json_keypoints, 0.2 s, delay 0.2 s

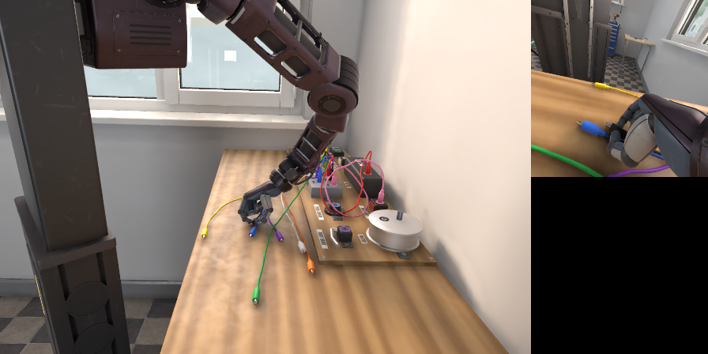R 281 -49 4, -36 -25 -90, -56 83 0, 2, tips 17 28 90, 15 46 93, 5 38 53, -8 35 48, -18 35 43. Base. Camera -185 -641 420, 60 71 -36, 77 -64 3
{"arm": {"points": [324.2, -19.1, 112.3, 287.0, -57.9, 4.5, 274.8, -40.1, 4.4], "thumb": [17.0, 27.6, 90.2], "index": [15.5, 45.8, 92.6], "middle": [5.4, 37.5, 52.5], "ring": [-8.1, 35.0, 47.6], "little": [-18.1, 34.6, 43.1]}, "base": [0.0, 0.0, 0.000]}

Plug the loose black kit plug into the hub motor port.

{"arm": {"points": [323.9, -19.5, 140.0, 286.2, -57.7, 32.2, 274.9, -41.2, 32.1], "thumb": [18.6, 54.6, 70.2], "index": [22.6, 18.2, 65.4], "middle": [5.4, 37.5, 52.4], "ring": [-8.1, 35.5, 47.0], "little": [-17.9, 34.7, 43.0]}, "base": [0.0, -0.1, 0.000]}
